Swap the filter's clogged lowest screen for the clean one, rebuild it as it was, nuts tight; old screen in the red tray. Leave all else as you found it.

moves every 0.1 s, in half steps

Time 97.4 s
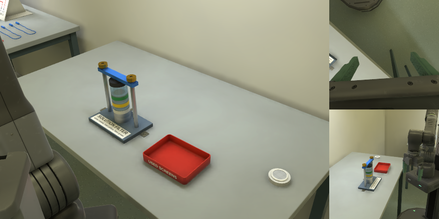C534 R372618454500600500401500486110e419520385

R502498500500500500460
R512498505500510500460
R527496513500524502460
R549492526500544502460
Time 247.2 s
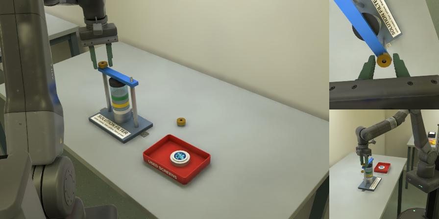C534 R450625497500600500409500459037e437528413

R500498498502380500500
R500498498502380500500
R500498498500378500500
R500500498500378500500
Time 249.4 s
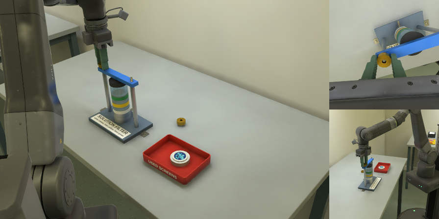C534 R450625497500600500542500409028e437528413

R500498498500612500500
R500498498500612500500
R500498498500612500500
R500498498500612500500
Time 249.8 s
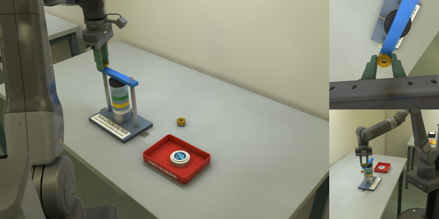C534 R450625497500600500461500408028e437528413

R500498498500614500500
R500498498500614500500
R500498498500612500500
R500498498500612500500
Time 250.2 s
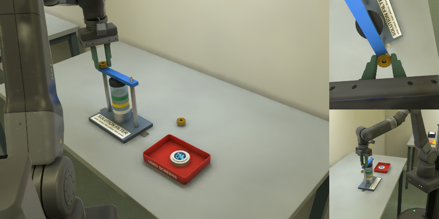C534 R450625497500600500405500467028e437528413

R500498498500612500500
R500498498500612500500
R500498498500614500500
R500498498500614500500
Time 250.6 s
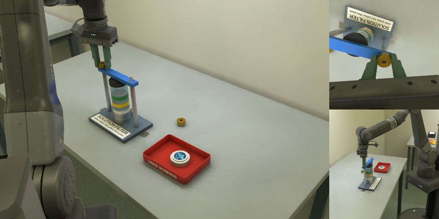C534 R450625497500600500412500548028e437528413

R500498498500612500500
R500498498500612500500
R500498498500612500500
R498498498500612500500
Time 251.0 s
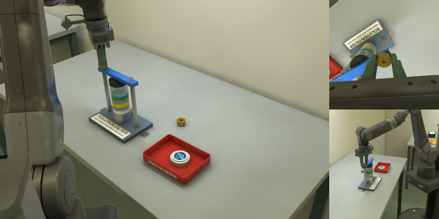C534 R450625497500600500477500597028e437528413

R498498498500612500500
R500498498500606500500
R500498498500594500500
R500498498500562500500
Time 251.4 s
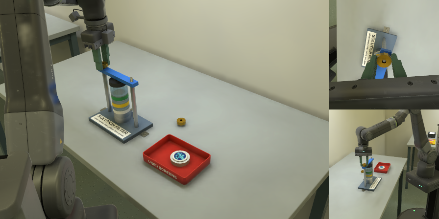C534 R450625497500600500550500587030e437528414

hold
hold
hold
R500498498502502500515
hold
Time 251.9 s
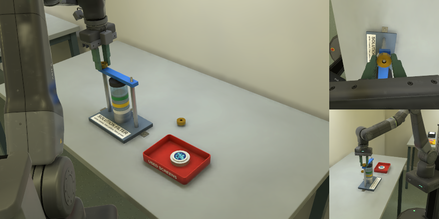C534 R450625497500600500559500581029e437528413

R500498498500500500500
hold
hold
hold
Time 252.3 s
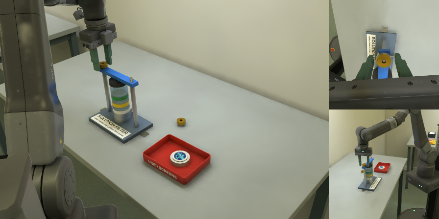C534 R450625497500600500559500581044e437528414

R500480498500488500500
R500462496500472500500
R508446494502452500500
R522446491500438500500
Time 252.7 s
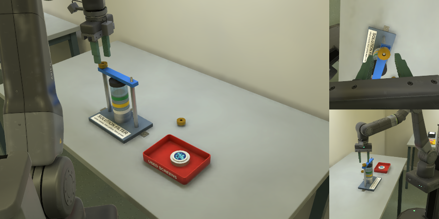C534 R451617496500600500536500593044e437527411

R549472484500428500500
R571508477500424500500
R585530472500424500500
R589538470500422500500
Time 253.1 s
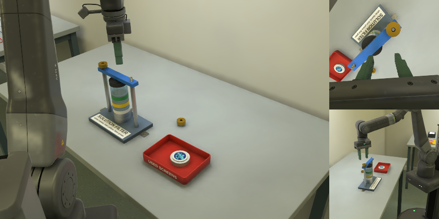C534 R467619492500600500481500598044e442526409

R589546470500420500500
R587552472500420498500
R585556472500420498500
R583560472500420500500
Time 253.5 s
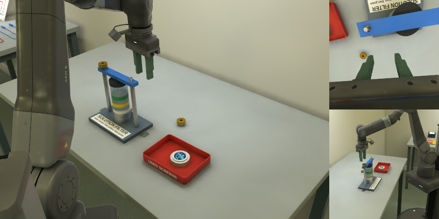C534 R486631486500600500429500571044e450528412

R581566474500420500500
R579570476500420498500
R575570473500420498500
R571570475502422498500
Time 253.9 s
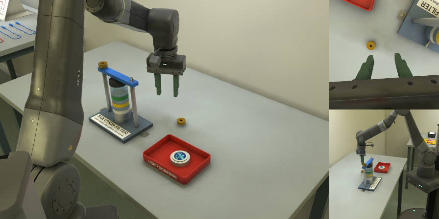C534 R503646481500600500402500519044e459533418

R559568479502434500500
R543564484500452500500
R522552491500472498500
R508536496
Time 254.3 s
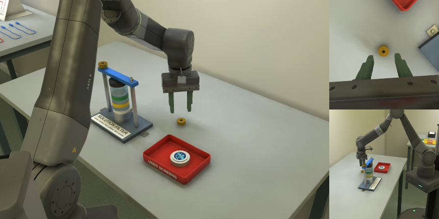C534 R511659479500600500401500488044e467538424

R500516496500498498500
hold
hold
hold
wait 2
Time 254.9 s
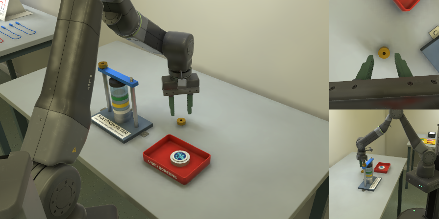C534 R511660478500600500401500488044e468539425

R500508500500514500500
R500520500500528500500
R498534498502528500500
R498540498502522500500
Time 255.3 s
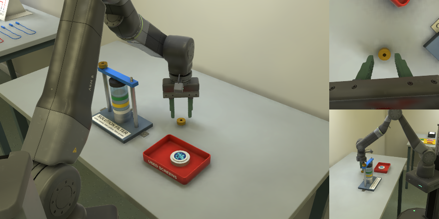C534 R511665479500600500400500503044e469541427

R498532498500514500500
R498522498
R498510498
R498502498
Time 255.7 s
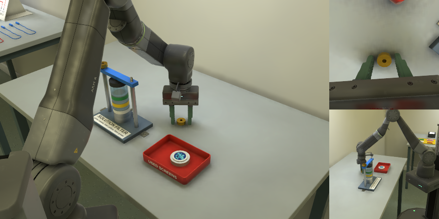C534 R511670479500600500400500509044e470544430

hold
R498498498500500500460
R498498498500500500460
R498498498500500500460
hold
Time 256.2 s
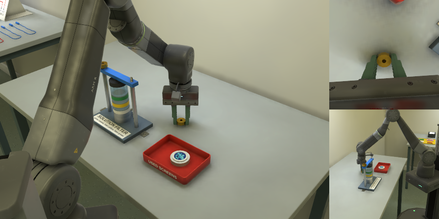C534 R511670479500600500400500509028e470544430

R500498498500500500472
hold
hold
R498498498
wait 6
R496498498
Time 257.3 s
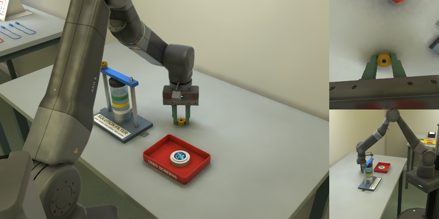C534 R511670479500600500400500509028e470544430

hold
hold
hold
R498482498502484500500
R498464498502464500500
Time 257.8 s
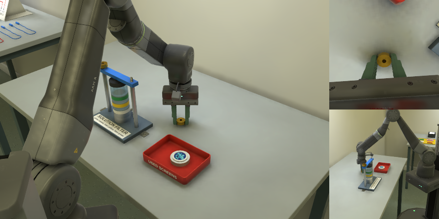C534 R511669479500600500400500505028e470543429

R498442496500444500500
R494428498500428500500
R490420498500420500500
R484422495500418500500
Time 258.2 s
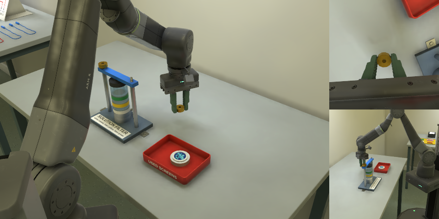C534 R510655478499600500410500457028e466537422

R476424495500416500500
R466426492500416500500
R458430490500416500500
R452436490500418500500
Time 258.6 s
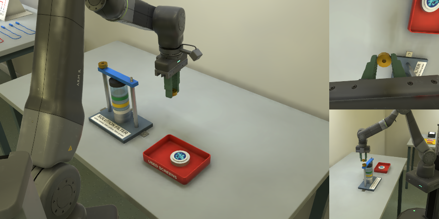C534 R504640477500600500452500412028e460530413

R446440490500418500500
R443444487500416500500
R441446487500416500500
R439448487500418500500
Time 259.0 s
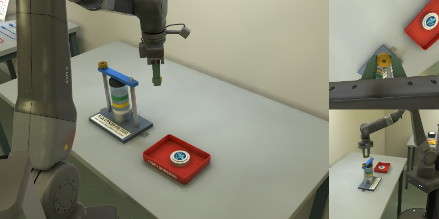C534 R492628475500600500512500401028e452525404

R437452487500418500500
R437454487500420500500
R442464489500428502500
R452476490500440502500
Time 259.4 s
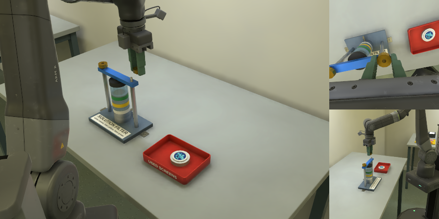C534 R479618473500600500565499424028e446521396

R470498493500462500500
R484512495500482500500
R494514498500492502500
hold
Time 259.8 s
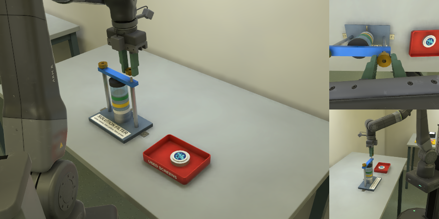C534 R475620472500600499579500438028e444521394

hold
hold
R500506498
R500516498500502498500
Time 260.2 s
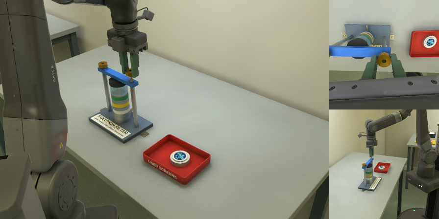C534 R475621472500600499578500438028e444521395

R500520498
R498516500502506500500
R498510498500542500500
R500502498500582500500
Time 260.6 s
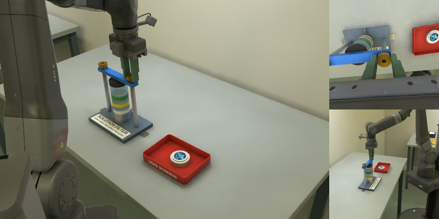C534 R475624472500600500563500423028e445521396

R498500498500606500500
R498500498500616500500
R498500498500620500500
R498500498500620500500
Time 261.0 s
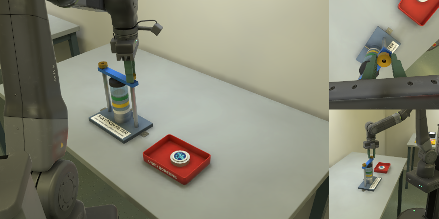C534 R475624472500600500483500401028e445521396

R498500498500620500500
R498500498500620500500
R498500498500622500500
R498500498500622500500
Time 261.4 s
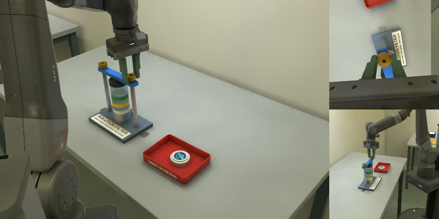C534 R475624472500600500412500452028e445521396

R498500498500620500500
R498500498500620500500
R498500498500620500500
R498500498500622500500
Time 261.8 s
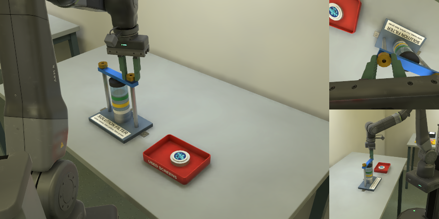C534 R475624472500600500407500538028e445521396

R498500498500622500500
R498500498500620500500
R498500498500620500500
R498500498500622500500
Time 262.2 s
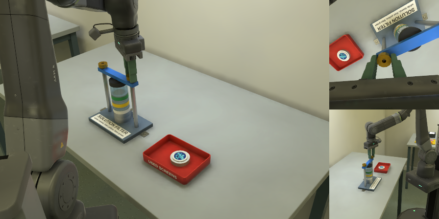C534 R475624472500600500472500596028e445521396

R498500498500622500500
R498500498500620500500
R498500498500620500500
R498500498500620500500
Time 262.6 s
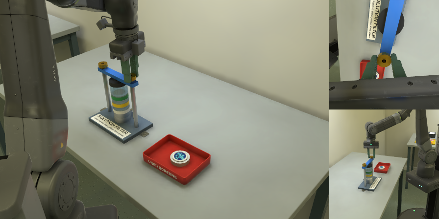C534 R475624472500600500557500582028e445521396

R498500498500614500500
R498500500500600500500
R498500500500560500500
R498500500500522500500
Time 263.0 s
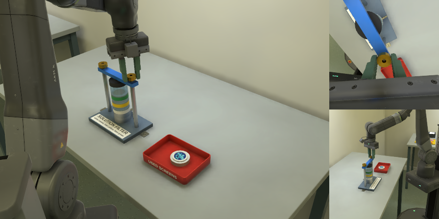C534 R475624472500600500593500537028e445521396

hold
hold
R498500500500500500510
R498500500500500500509
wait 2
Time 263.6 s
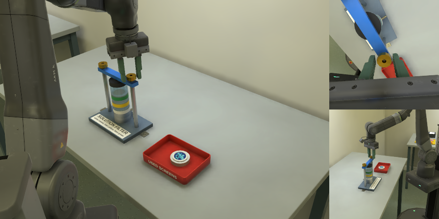C534 R475624472500600500593500536038e445521397

R498500498500492500500
R500498498502456500500
R500498498502418500500
R500498498500394500500
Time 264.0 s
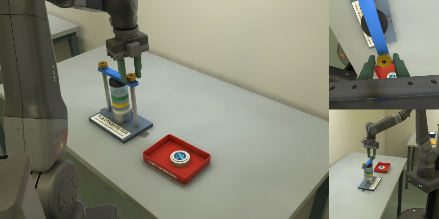C534 R475624472500600500578500563037e445521396

R498498498500384500500
R498498498500380500500
R500498498500380500500
R500498498500380500500
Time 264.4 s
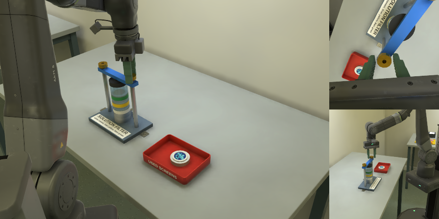C534 R475624472500600500501500600037e445521396

R500500498500380500500
R498500498500378500500
R498498498500378500500
R498498498500380500500
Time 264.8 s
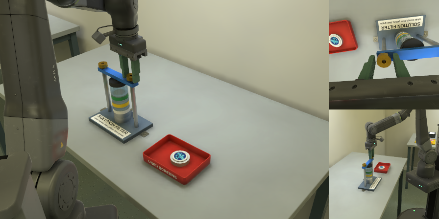C534 R475624472500600500423500563037e445521396

R500498498500380500500
R500500500500380500500
R500500500500380500500
R498498498500380500500
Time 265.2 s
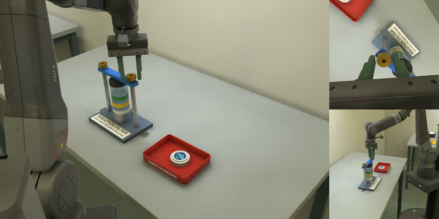C534 R475624472500600500402500480037e445521397

R498498498502378500500
R500498498502378500500
R500498498500380500500
R500498498500380500500
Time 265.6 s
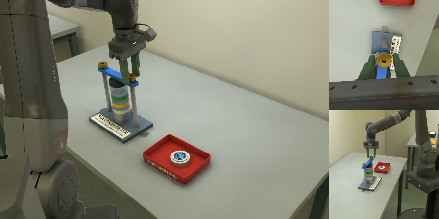C534 R475624472500600500455500411037e445521396

R498500498500380500500
R498500498500380500500
R498498498500380500500
R500498498502386500500
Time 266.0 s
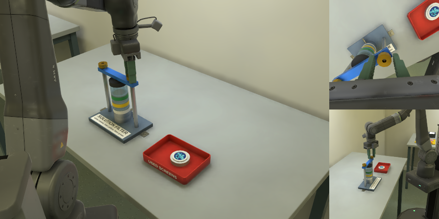C534 R475624472500600499541499409037e445521397

R500498498502400500463
R500500498500440500500
R498500498500478500500
hold
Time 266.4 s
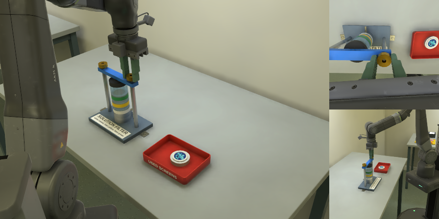C534 R475624472500600500578500438028e445521396

R498498498500508500500
R498498498500544500500
R498498498500582500500
R498498498500606500500
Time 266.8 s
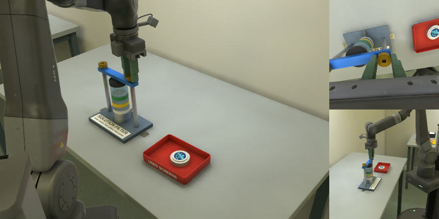C534 R475624472500600500556500417028e445521396

R498498498500616500500
R498498498500620500500
R498498498500620500500
R498498498500620500500
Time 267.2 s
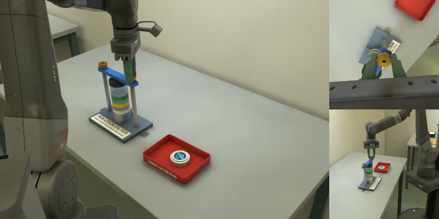C534 R475624472500600500472500404028e445521396

R498500498500620500500
R498500498500622500500
R498500498500622500500
R498500498500620500500
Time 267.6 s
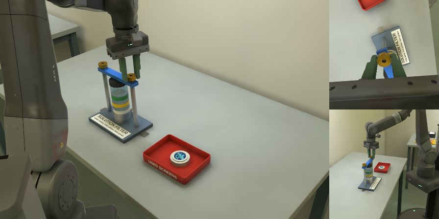C534 R475624472500600500408500462028e445521396

R498500498500620500500
R498500498500620500500
R498500498500620500500
R498500498500622500500
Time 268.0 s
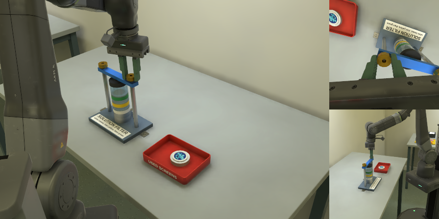C534 R475624472500600500412500548028e445521396

R498500498500622502500
R498500498500620502500
R498500498500620500500
R498500498500622500500
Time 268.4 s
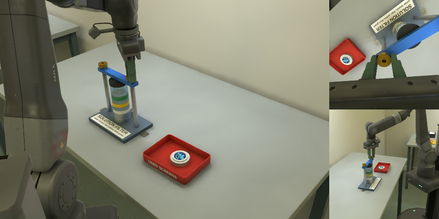C534 R475624472500600500482500598028e445521396

R498500498500622500500
R498500498500620500500
R498500498500618500500
R498500498500614500500
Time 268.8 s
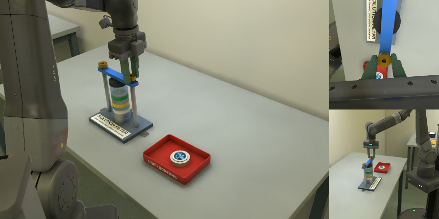C534 R475624472500600500565500576028e445521396

R498500498500600500500
R498500500500562500500
hold
hold
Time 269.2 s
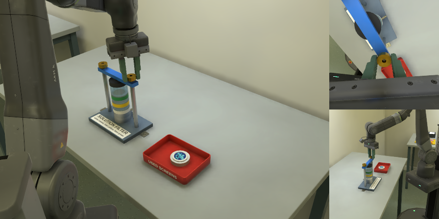C534 R475624472500600500593500537028e445521397

hold
R498498500502500500510
R498498500500500500509
hold
hold
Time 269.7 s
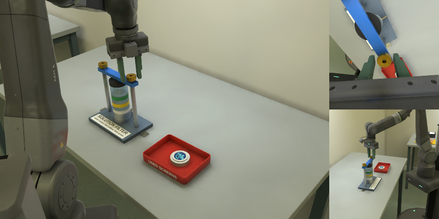C534 R475624472500600500593500536037e445521397

R500500498502476500500
R500500498502436500500
R498498498500404500500
R498498498500388500500
